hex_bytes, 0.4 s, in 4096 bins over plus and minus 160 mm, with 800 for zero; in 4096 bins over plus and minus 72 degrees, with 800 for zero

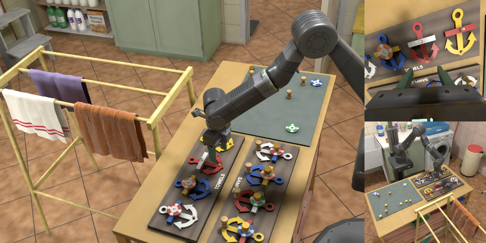R 13 1005 1023, -1 100 0, 57 1 82, 62. Base. Camera 1109, -7 64 77, 99 12 0

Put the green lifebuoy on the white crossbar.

5DAD377F48017FE79D6ED800800800
